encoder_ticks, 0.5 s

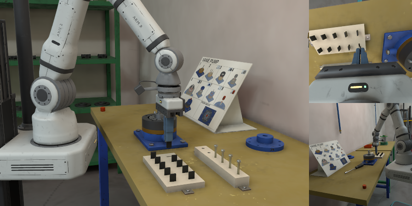R joints 21 14 128 0 38 -35, 426 -139 76, 0 0 -100, -25 97 0, 3. Torso joints 435. Base. Camera 352 -1056 368, 3 98 -20, 100 -3 0
2284,2202,3503,2046,2485,1651,3,435,0,0,2048

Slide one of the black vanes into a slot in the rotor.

2168,2065,3504,2046,2623,1967,0,435,0,0,2048
